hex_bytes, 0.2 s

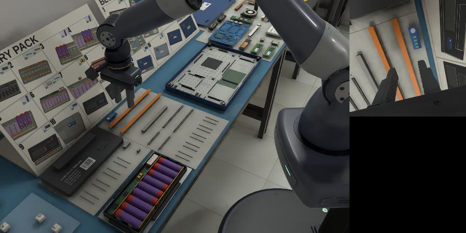R -154 632 759, 0 100 0, -86 1 52, 36. Camera 687, -1 68 74, 100 1 0

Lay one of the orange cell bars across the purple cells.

7BF80280E800800800CDC
